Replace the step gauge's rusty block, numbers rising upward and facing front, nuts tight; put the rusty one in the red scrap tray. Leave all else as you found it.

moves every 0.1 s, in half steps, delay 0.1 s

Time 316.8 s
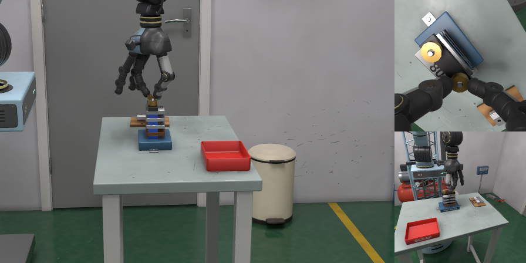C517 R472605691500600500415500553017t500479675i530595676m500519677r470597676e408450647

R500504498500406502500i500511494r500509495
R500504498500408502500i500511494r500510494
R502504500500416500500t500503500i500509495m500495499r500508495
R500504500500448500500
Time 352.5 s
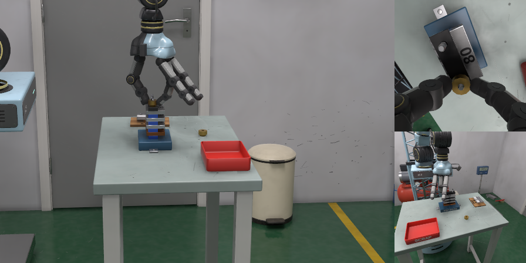C517 R473607677500600500593500464019t500478675i530619662m500521677r470619662e401449662

R500498500500494500500i500494504r500493505
R500498500500486500500i500496503r500493505
R500498500500478500500i500499501r500494504
R500498500500476500500r500494504
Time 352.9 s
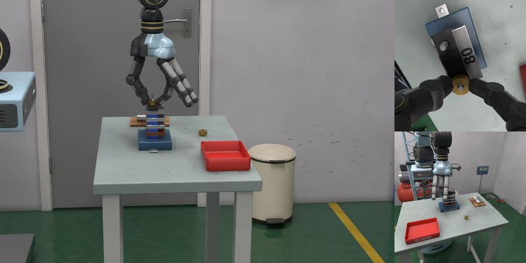C517 R473607677500600500595500470017t500479675i530607671m500520677r470611668e401449662

R500498500500476500500i500501499r500494504
R500498500500476500500
R500498500500474500500
R500498500500474500500i500497502r500498501
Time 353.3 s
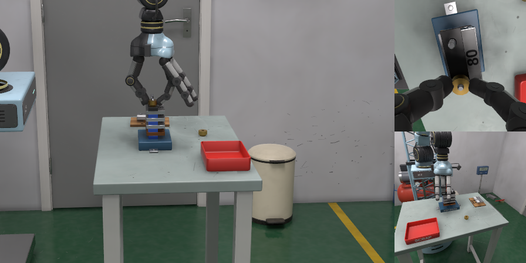C517 R473607677500600500599500488017t500479675i530608670m500520677r470605672e401449661

R500498500500476500500i500496503
R500498500500476500500
R500498500500476500500i500499500r500498501e499500504
R500498500500476500500i500502498r500498501
